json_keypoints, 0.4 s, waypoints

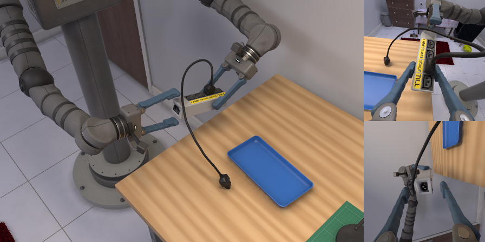R 675 21 189, -2 98 -17, 4 -17 -98, 90. L 682 152 156, 4 -86 -51, -100 -3 -2, 49. Camera 1418 -371 986, -61 34 -71, 55 83 -7
{"right": {"points": [677.1, -97.6, 210.0, 672.9, 30.1, 243.1, 677.3, 11.1, 135.3]}, "left": {"points": [676.9, 255.5, 216.7, 647.1, 151.0, 155.3, 716.1, 153.1, 157.0]}}

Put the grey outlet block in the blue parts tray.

{"right": {"points": [675.9, -148.1, 219.9, 671.6, -20.5, 252.9, 675.9, -39.5, 145.1]}, "left": {"points": [686.9, 266.7, 224.3, 676.4, 169.9, 148.3, 733.7, 184.2, 145.2]}}
